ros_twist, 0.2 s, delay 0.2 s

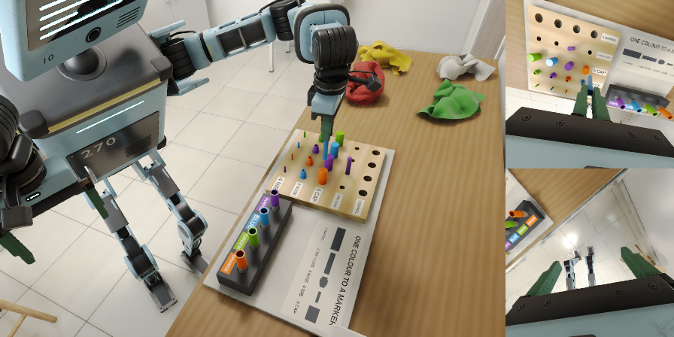R 461 -196 290, 0 0 -100, 0 -100 0, 110. L 541 353 210, 0 1 -100, 41 -91 -1, 10. Base. Camera 910 -143 702, -58 42 -70, 66 75 -9

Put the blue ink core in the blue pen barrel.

right_twist: {linear: {x: 0.000, y: 0.000, z: 0.000}, angular: {x: 0.00, y: 0.00, z: 0.00}}
right_gripper: {position: 0.110}
left_twist: {linear: {x: 0.001, y: -0.233, z: 0.011}, angular: {x: 0.00, y: 0.00, z: 0.00}}
left_gripper: {position: 0.000}
cmd_vel: {linear: {x: 0.000, y: 0.000}, angular: {z: 0.00}}
